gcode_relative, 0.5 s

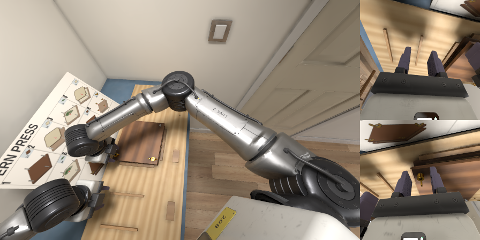R 486 104 91, 0 0 -100, 71 -70 0, 44. L 363 193 113, 0 0 -100, 71 -71 0, 40. Base. Camera 209 -42 606, 36 -31 -88, -65 -76 0

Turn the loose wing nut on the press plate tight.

T1 G91 G1 X35.7 Y-4.8 Z-6.6 A0.0 B0.0 C0.0 S44.2
